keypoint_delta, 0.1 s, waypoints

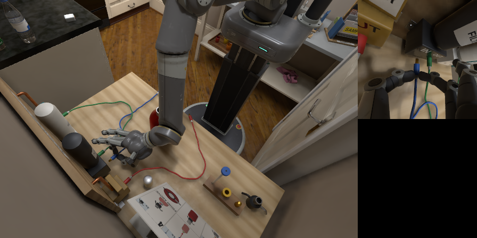R -194 729 282, -75 65 -6, -58 -62 52, 7, tips 0 -18 159, 30 95 176, 0 12 161, -30 95 176. Camera 792, 7 84 54, 100 -8 0

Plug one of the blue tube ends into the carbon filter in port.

R492498491500500509508508502t500521486i500501500m500467474r500500500
